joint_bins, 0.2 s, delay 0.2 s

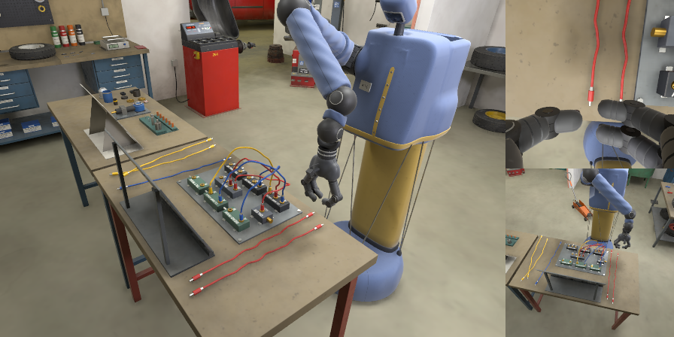R joints 120 -8 -125 89 -51 29 -80, 726 237 129, 0 1 -100, -2 -100 -1, 15, tips 0 -20 159, 15 18 160, -15 18 160. Torso joints 691. Base. Camera 1507 855 830, -53 -68 -51, -79 61 1

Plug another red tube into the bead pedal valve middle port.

114 128 128 121 123 119 124 26 128 128 128 128 128 128 128 128 128 129 128 128 128
